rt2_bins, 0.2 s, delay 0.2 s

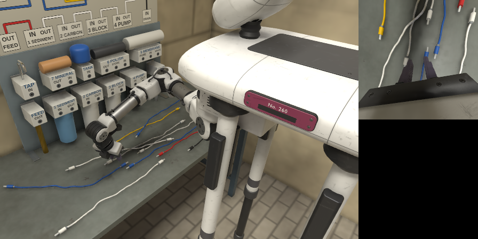R 631 145 60, 16 -39 -91, -92 -39 0, 28. Base. Camera -154 637 855, 54 -63 -55, -74 -67 3

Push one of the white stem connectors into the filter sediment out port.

0 140 142 133 128 128 189 190 128 128 128
